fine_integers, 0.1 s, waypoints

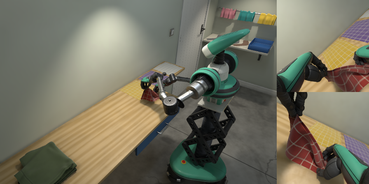R 460 105 886, 1 25 -97, 100 -6 0, 37, tips 15 21 125, 21 72 125, 4 73 125, -13 73 122, -28 75 109. L 498 233 1010, 19 -3 -98, -97 18 -19, 0, tips 15 -38 125, 22 -51 126, 6 -49 126, -12 -47 122, -28 -49 109. Base. Camera -337 1403 1924, 51 -65 -56, -78 -62 1
45980,10476,88644,-21542,-20212,-2693,3713,1535,2081,12464,2067,7242,12549,363,7347,12493,-1261,7285,12152,-2775,7476,10910,49798,23280,100988,-19280,23078,-2162,0,1504,-3784,12497,2178,-5082,12584,571,-4931,12563,-1243,-4742,12196,-2808,-4868,10932,0,0,0

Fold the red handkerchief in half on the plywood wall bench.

45985,10473,88647,-21543,-20213,-2693,2204,1540,2897,12468,2066,6297,12552,365,6671,12594,-1261,6438,12153,-2781,6623,10911,49745,23314,101039,-19238,23215,-2144,0,2086,-7980,10130,1806,-2561,11279,490,-3690,11872,-1240,-4810,12189,-2798,-4865,10933,-5,-36,-7
